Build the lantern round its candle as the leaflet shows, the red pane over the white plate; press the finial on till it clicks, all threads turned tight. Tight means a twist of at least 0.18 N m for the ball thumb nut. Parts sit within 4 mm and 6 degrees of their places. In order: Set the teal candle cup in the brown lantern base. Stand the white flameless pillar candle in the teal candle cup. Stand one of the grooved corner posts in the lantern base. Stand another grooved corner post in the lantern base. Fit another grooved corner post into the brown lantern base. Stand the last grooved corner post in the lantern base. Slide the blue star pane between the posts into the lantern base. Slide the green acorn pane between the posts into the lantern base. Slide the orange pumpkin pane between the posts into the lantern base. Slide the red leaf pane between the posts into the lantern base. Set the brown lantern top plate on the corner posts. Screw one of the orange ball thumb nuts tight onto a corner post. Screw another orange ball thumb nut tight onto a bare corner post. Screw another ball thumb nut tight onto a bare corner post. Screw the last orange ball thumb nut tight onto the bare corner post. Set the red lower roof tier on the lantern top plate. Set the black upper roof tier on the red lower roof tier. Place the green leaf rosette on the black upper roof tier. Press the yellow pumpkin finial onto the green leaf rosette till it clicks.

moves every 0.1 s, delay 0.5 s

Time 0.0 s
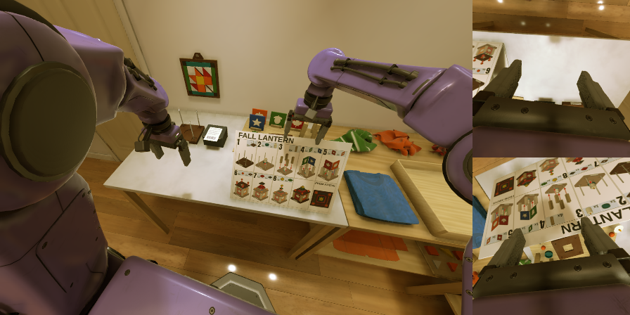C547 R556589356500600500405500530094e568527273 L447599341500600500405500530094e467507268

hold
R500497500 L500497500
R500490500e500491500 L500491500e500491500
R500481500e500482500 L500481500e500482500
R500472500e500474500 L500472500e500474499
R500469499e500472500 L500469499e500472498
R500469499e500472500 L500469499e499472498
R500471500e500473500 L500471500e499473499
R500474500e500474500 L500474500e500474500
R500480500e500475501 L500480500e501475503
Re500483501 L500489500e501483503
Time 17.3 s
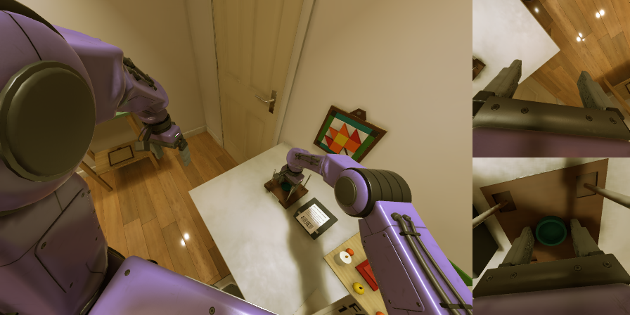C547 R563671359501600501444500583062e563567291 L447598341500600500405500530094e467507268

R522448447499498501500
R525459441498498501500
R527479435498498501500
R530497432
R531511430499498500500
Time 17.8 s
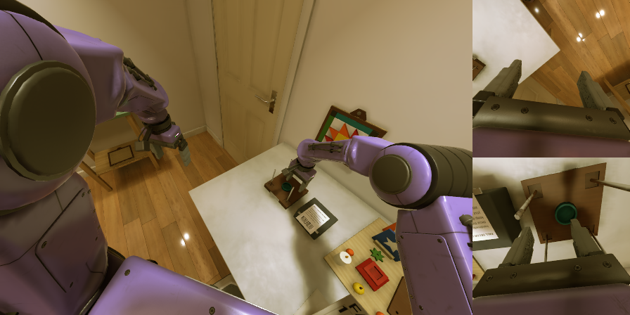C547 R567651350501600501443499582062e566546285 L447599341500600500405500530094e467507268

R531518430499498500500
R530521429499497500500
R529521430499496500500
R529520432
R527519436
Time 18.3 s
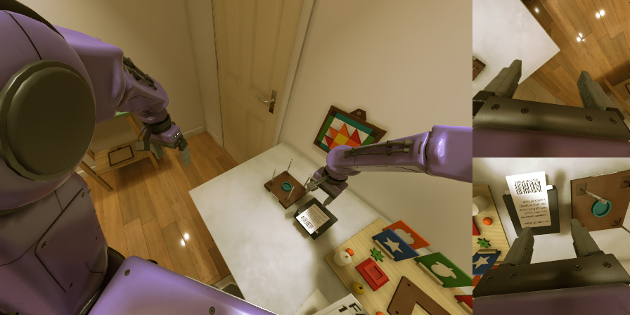C547 R578638327500600501441499581062e573523269 L447598341500600500405500530094e467507268

R522515448
R516511462
R509506479
hold
hold
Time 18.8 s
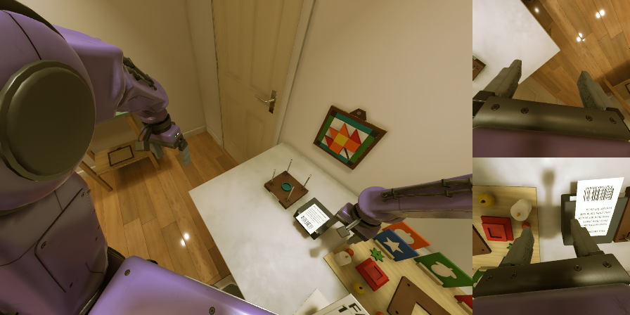C547 R592647295500600501437499578062e582518259 L447598341500600500405500530094e467507268

hold
hold
R501512499500498500491
R501524498500495500500
R501535498
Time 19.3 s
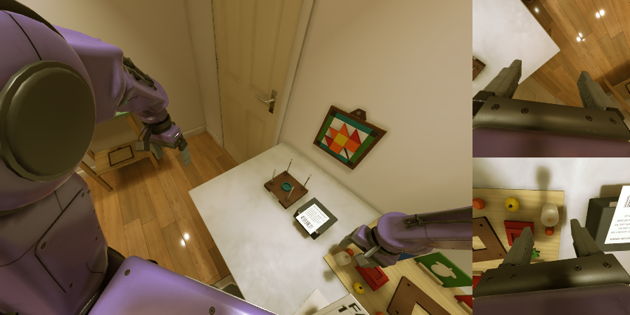C547 R597651282500600501437499578062e588517255 L447598341500600500405500530094e467507268

R500538499
R500533500
R500524500500500500500
R500513500
hold
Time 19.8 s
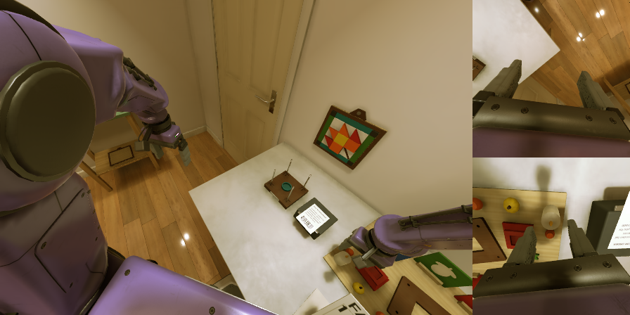C547 R597656282500600500435500576053e589520258 L447598341500600500405500530094e467507268

hold
R500500500
hold
hold
R500500500500500500474
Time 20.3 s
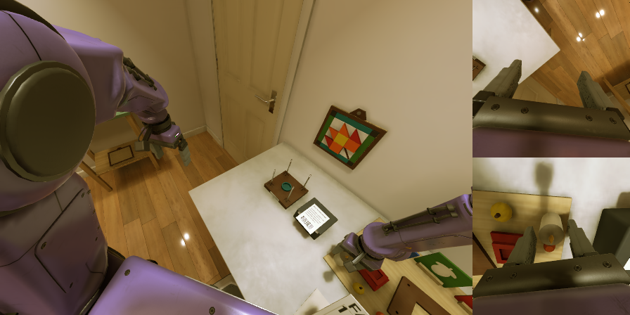C547 R597667282500600500434500575053e592530267 L447598341500600500405500530094e467507268

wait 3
R500493500
R500480500
R497463506
R492449517
R485444532500501500500e479466471
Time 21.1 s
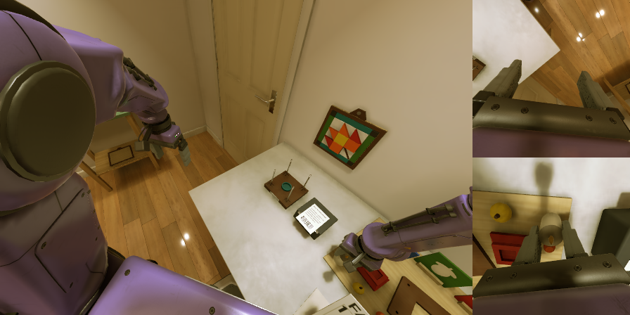C547 R597668282500600500434500575037e592530267 L447598341500600500405500530094e467507268

R479446545e477474479
R475454556499502500500e478485492
R472463563
R470469567500502500500
R469472568
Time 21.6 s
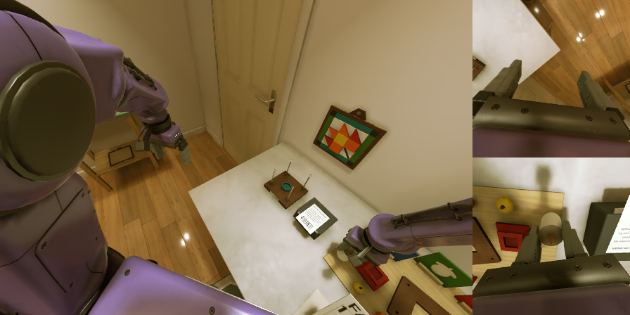C547 R596655285500600500434500575037e588522261 L447598341500600500405500530094e467507268

R469473569501502501500
R469473569501502501500
R469477569501503501500
R468483570500503500500
R468492571500503500500
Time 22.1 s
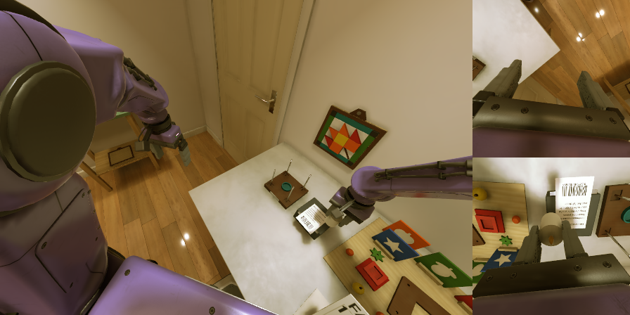C547 R585637310500600499436501577037e579516258 L447599341500600500405500530094e467507268

R468503571
R473519559
R482537540
R491547521
R497547508
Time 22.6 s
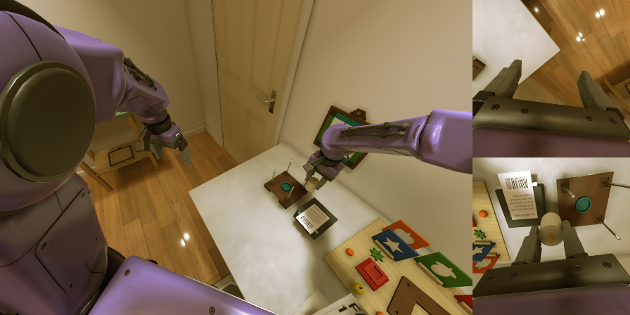C547 R572627339500600499439501579037e570523269 L447598341500600500405500530094e467507268

R500536502
R501521500
R501509499
hold
hold
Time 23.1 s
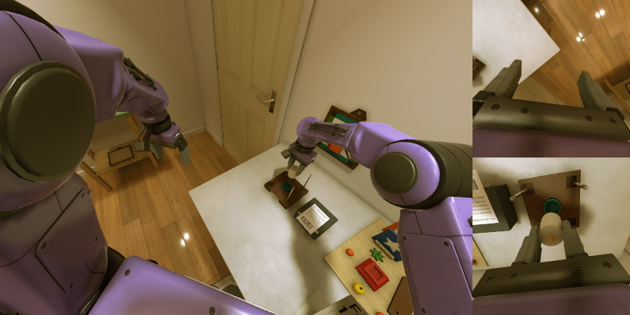C547 R563639359500600499440501580037e564543284 L447599341500600500405500530094e467507267

hold
hold
hold
R500509500500503500500
R501519500500505501500
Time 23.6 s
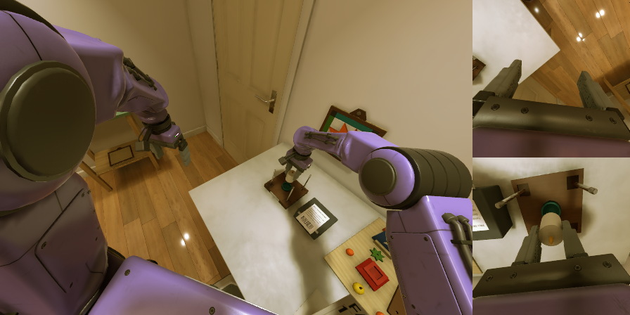C547 R563646359500600500440500580037e564549287 L447599341500600500405500530094e467507268

R501529500
R501531501
R500529501
R499524500
R499518500
R500513499
R501510500
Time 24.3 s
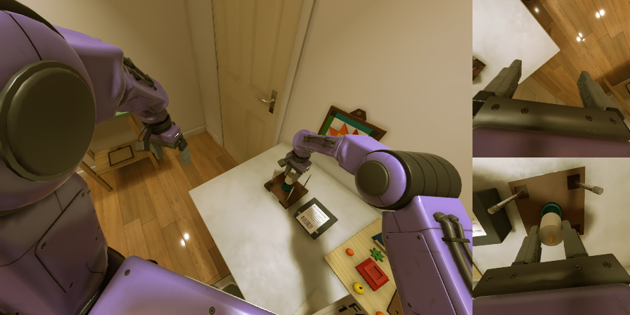C547 R563651359499600499443500582037e564552288 L447599341500600500405500530094e467507268

R501509500
R500506500
hold
hold
hold
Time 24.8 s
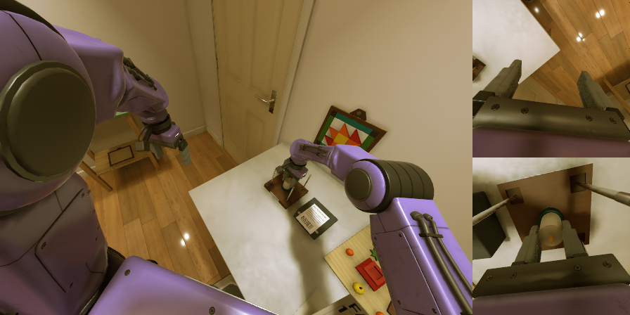C547 R563661359499600500443500582037e564559290 L447599341500600500405500530094e467507268

R500500499500500500517
hold
hold
R500500500
hold
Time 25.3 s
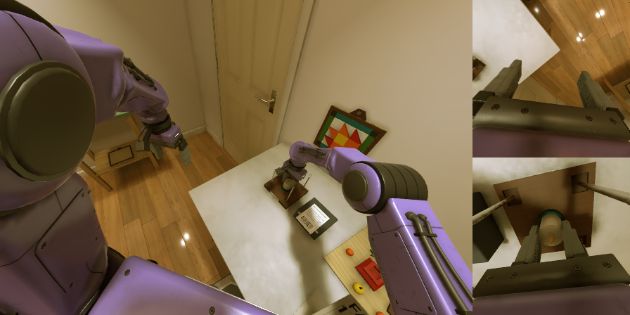C547 R563664359499600500443500582037e564561290 L447599341500600500405500530094e467507268

hold
R500484500
R502468498
R512457487500501500500
R524459472
R537470456e524447476
R547483446500501500500
R552492440
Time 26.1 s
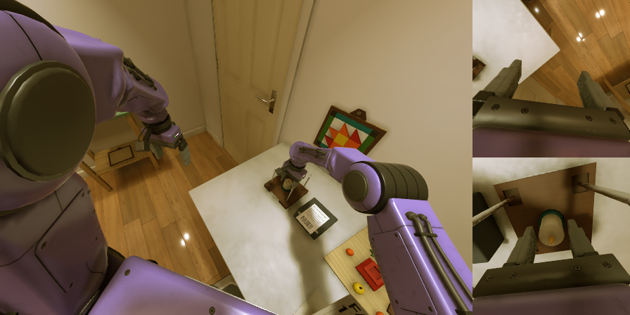C547 R563663359499600500443500582054e564560290 L447599341500600500405500530094e467507268

R554496438499501500500
R554497437499501500500
R553497437499502500500
R553497436
R554497436
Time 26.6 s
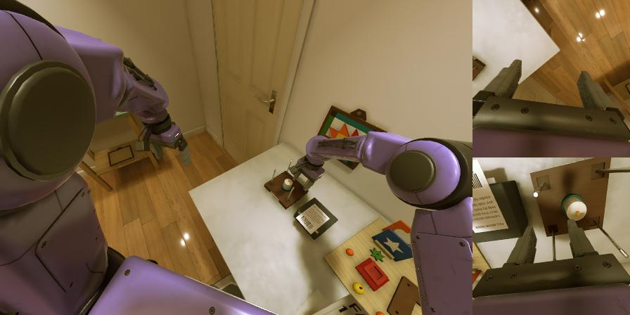C547 R574648347499600501444499583054e571540282 L447599341500600500405500530094e468507268

R554497437499501500500
R554497437
R554497437499501499500e531490458
R554497437499502499500
R554497437
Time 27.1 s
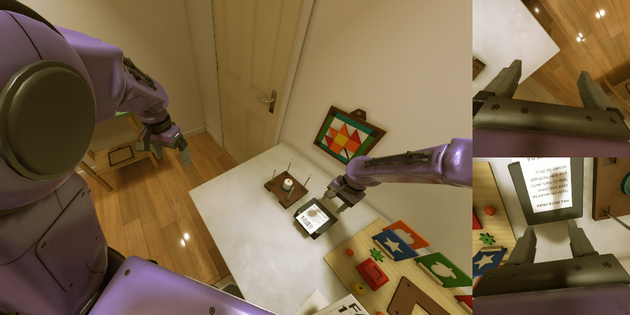C547 R597646321499600501446499584054e584527269 L447599341500600500405500530094e467507268

R554497437
R554497437499501500500
R554497436499502500500
R555497436499503499500
R555497436499503499500e514504466
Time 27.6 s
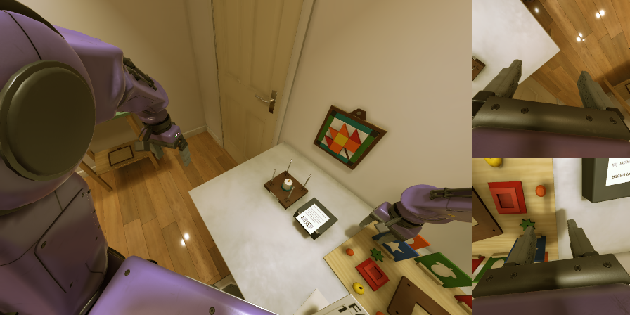C547 R620645295499600501447499585054e598521251 L447598341500600500405500530094e467507268

R555497436e510505478
R554497437e509506488
R554497437499501499500e509508495
R552496439e511511499
R546496447e511512503
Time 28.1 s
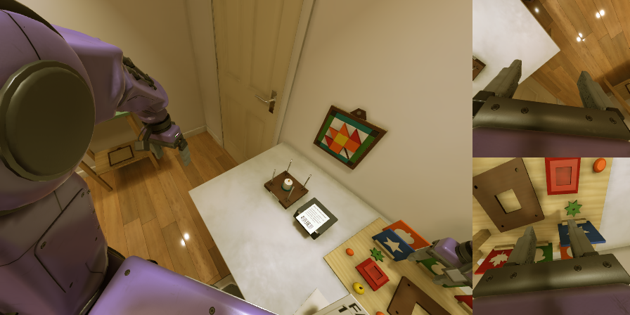C547 R642643268499600501450499586054e608521232 L447598341500600500405500530094e467507268

R536497458e510512504
R525498471e508510504
R517499481e506507503
R509499489e504504502
Re502502501
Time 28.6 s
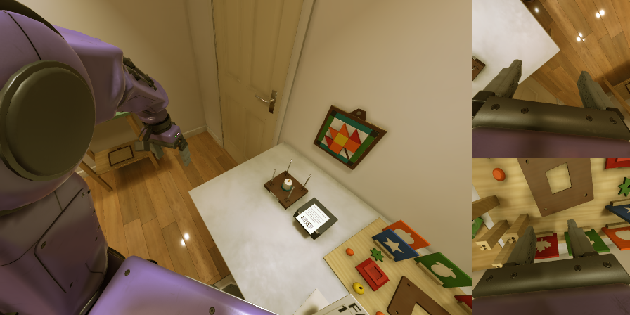C547 R665642242499600500451500587054e612524225 L447598341500600500405500530094e467507268

R501500498500500500500
hold
hold
hold
R500514500500502500488
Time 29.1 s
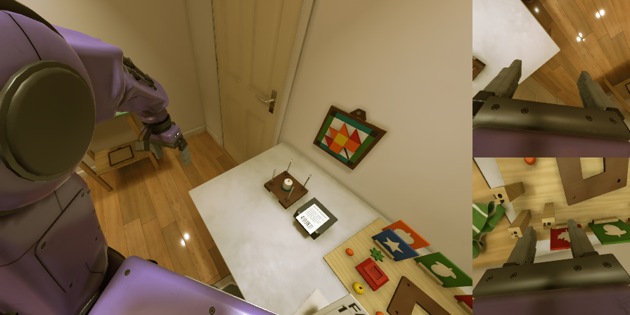C547 R676641229500600500452500587054e616528226 L447599341500600500405500530094e467507268

R500528500500505500500
R500535500
R501530500
R501519500
hold
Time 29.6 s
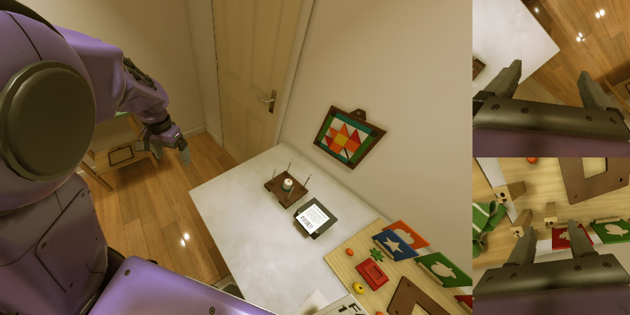C547 R677641229500600500452500587053e616528226 L447599341500600500405500530094e467507268

hold
hold
hold
hold
R500500500500500500460
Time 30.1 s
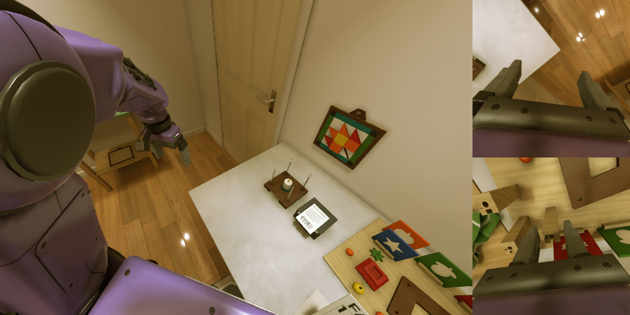C547 R677653229499600500455500590042e620535226 L447598341500600500405500530094e467507268

R500499500500500500460
R499499500500500500460
hold
R500494500
R500483500
R496471504500499500500
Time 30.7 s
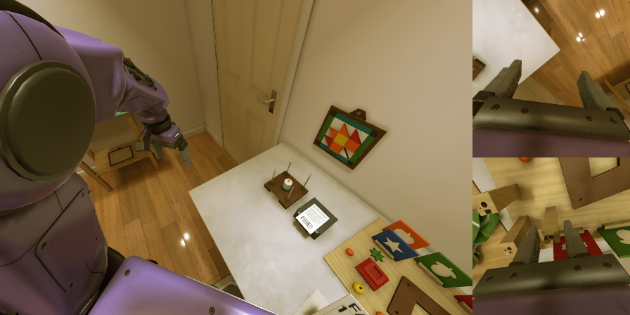C547 R677653229500600500455500589040e621536226 L447599341500600500405500530094e467507268

R489464511500496500500
R475466523500491500500
R461472536500485500500
R450479547500480500500
R444483552500478501500
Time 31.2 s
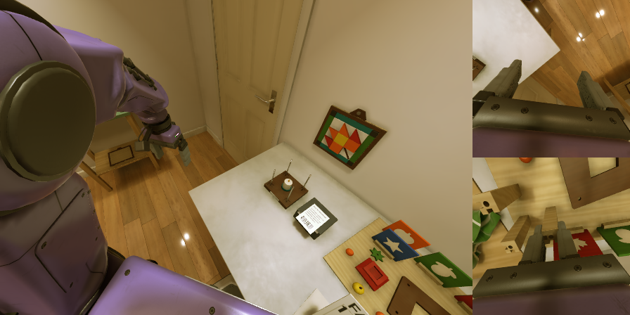C547 R677651229500600500455500589023e620534226 L447598341500600500405500530094e467507268

R443484554500477501500
R442484554500477501500
R442484554500477501500
R442484554500477501500
R442484554500477501500
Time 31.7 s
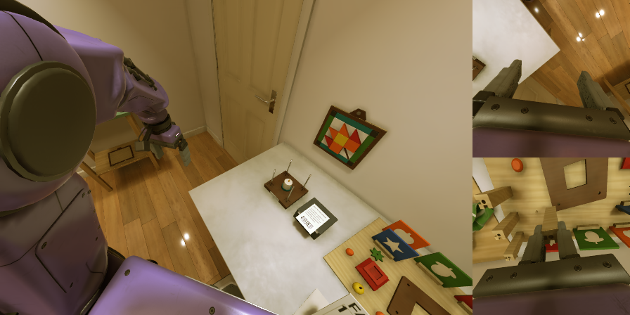C547 R666638239501600500442500582023e609522231 L447598341500600500405500530094e467507268

R442484554500477501500
R442484554501477501500
R442484555501477501500
R442484555501477501500
R442484555500477501500
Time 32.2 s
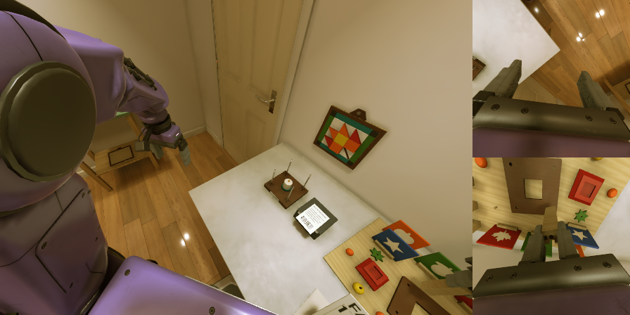C547 R642631262501600500419501558023e593512238 L447599341500600500405500530094e467507268

R442484555500477501500
R442485555500478501500
R442484555501477501500
R442484555501477501500
R442484555501477501500
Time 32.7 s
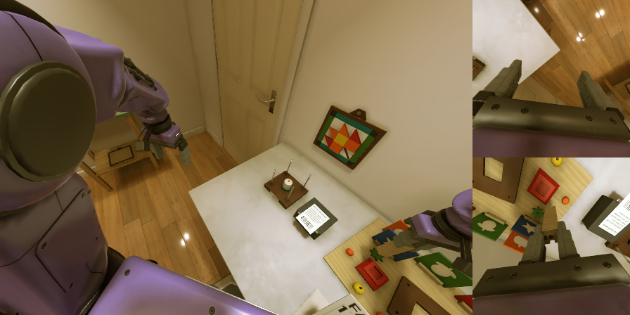C547 R617625285501600500404501528023e579508243 L447599341500600500405500530094e467507268

R441484555500477501500e482510523
R441484555500478501500
R441484555501478501500
R447485550501480501500
R456488541501483501500
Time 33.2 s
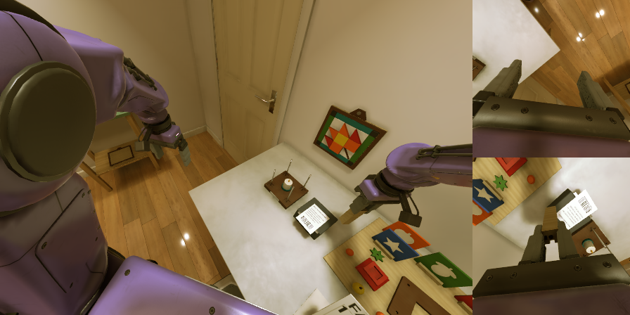C547 R593618308501600500400501495023e570508249 L447599341500600500405500530094e467507268

R468491531501487501500
R478494521501491501500
R486495513501494500500
R493498506500497500500
R497499502
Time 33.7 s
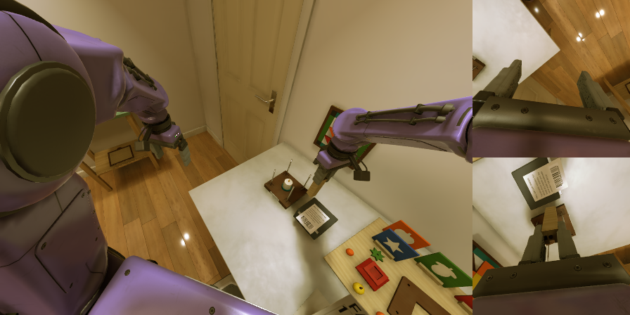C547 R569611331501600499407500463023e562514259 L447598341500600500405500530094e467507268

hold
hold
hold
R501510500500498500500
R501520500501496500500
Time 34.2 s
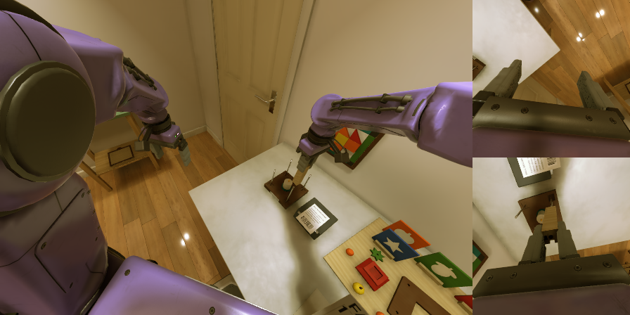C547 R559608340500600500413500451023e560517264 L447598341500600500405500530094e467507268

R501524499
R500520500
R500515499500499499500
R500512499
hold
R500503500
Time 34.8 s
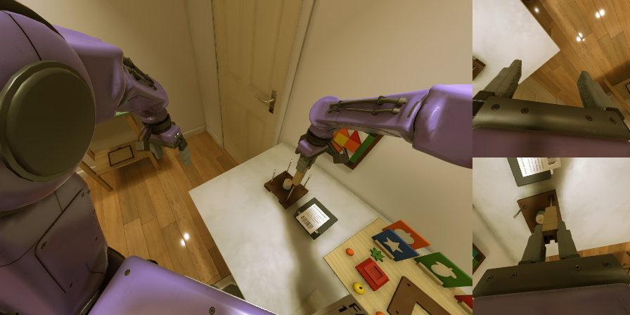C547 R559611340500600500414500449023e560518265 L447598341500600500405500530094e467507268

R500501500
hold
hold
R500510500
R500522500500500501500
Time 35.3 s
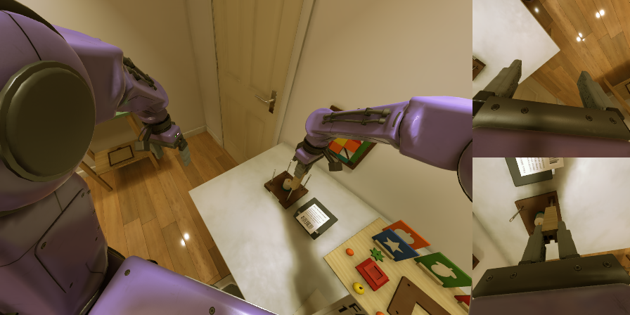C547 R559618340501600500415501447023e560520268 L447598341500600500405500530094e467507268

R500536500
R500545500
R500550500500499500500
R500550500501498500500
R500544499501497500500
R500535499501496500500
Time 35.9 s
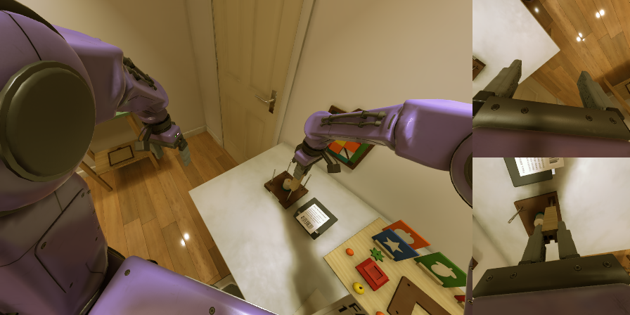C547 R559621340501600500415501447023e560521269 L447598341500600500405500530094e467507268

R500525500
R500517500
R500512499
R500509499
R500506499
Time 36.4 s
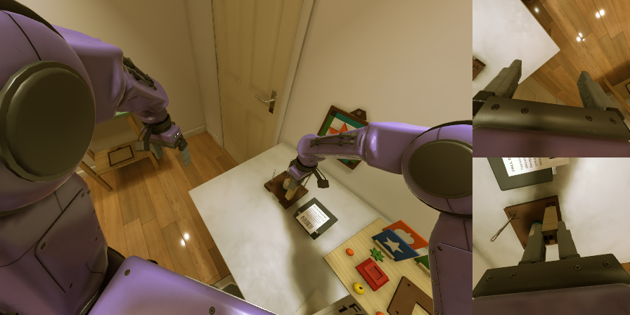C547 R559641340500600500416500446023e561531277 L447598341500600500405500530094e467507268

hold
R500501500
hold
hold
hold
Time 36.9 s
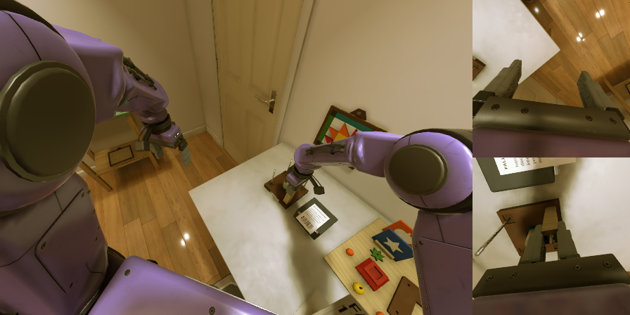C547 R559649340500600501418500443023e561535280 L447598341500600500405500530094e467507268

R500500500500500500519
hold
hold
hold
hold
hold
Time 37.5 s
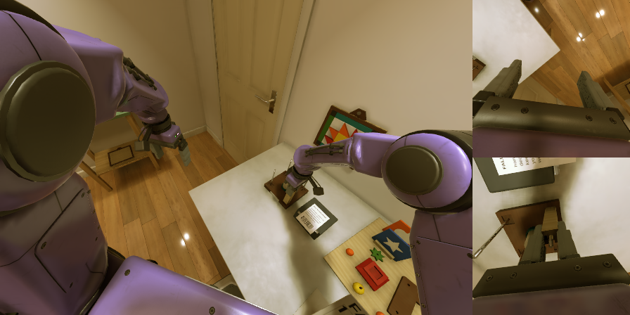C547 R559650340500600501417500443024e561536281 L447598341500600500405500530094e467507268

R500484500
R503470497
R515466482e504470478
R530475463500501500500e513467473
R543487447
R550495441499502500500
R552500438
R553501437499501500500
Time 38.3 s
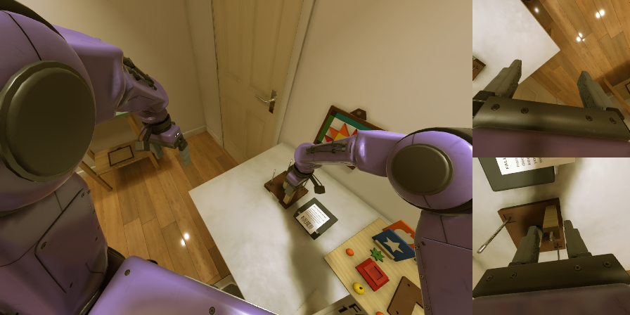C547 R559646340500600501417500444042e561533278 L447598341500600500405500530094e467507267

R552501437499501500500
R552501437
R552501436499501500500
R552502436
R552502436499502499500
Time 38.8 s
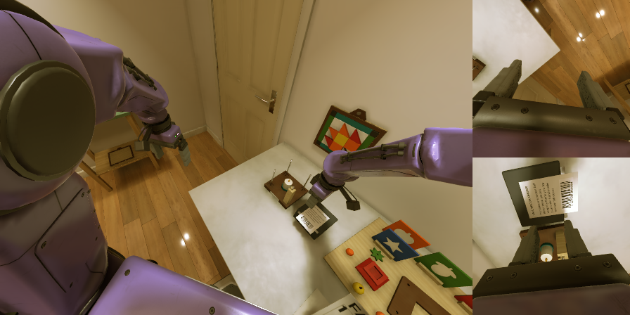C547 R576640320500600501417500445042e570520266 L447598341500600500405500530094e467507268

R552502437
R552501437
R552501437499501500500
R553501436
R553502436499501500500e519503463
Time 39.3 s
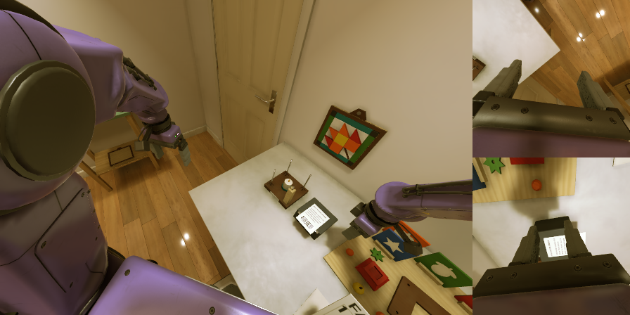C547 R598640294499600501416500446042e584514251 L447598341500600500405500530094e467507268

R553502436499502499500e512503473
R553501436e509504483
R553500436499503499500e510505489
R554500436499503499500e512508494
R554501436e516511497
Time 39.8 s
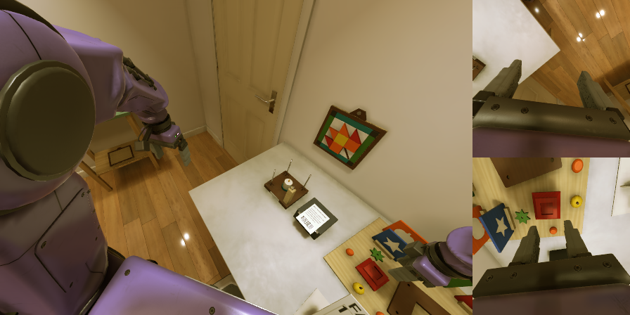C547 R620640267499600501415500448042e596513232 L447599341500600500405500530094e467507268

R554501436e518514499
R554500436e522517500
R552500438e523521502
R544500447e522521504
R534500459e518519506
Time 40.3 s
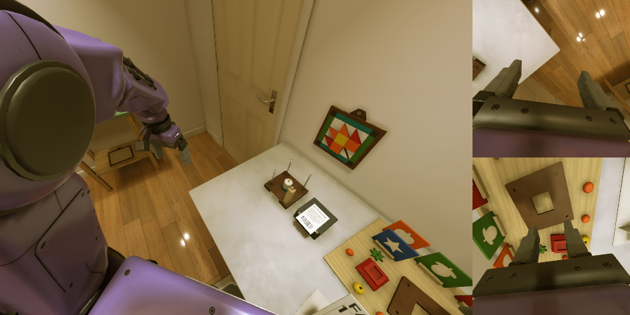C547 R643641241499600501413499451042e602515223 L447599341500600500405500530094e467507268

R524499471e513514505
R517499480e509510503
R510499489
hold
R501500498
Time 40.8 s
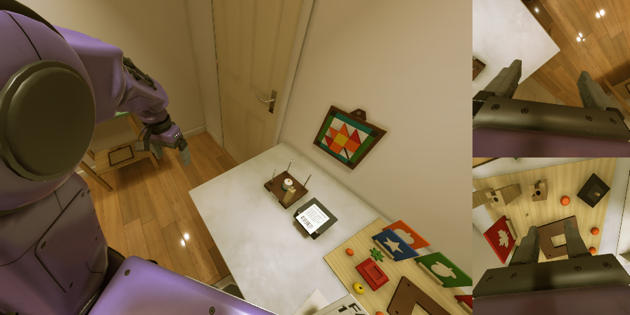C547 R664641215499600501413499451042e611522222 L447598341500600500405500530094e467507268

hold
hold
hold
R500515501500503500500e507510507
R500529501500504500500e514518508
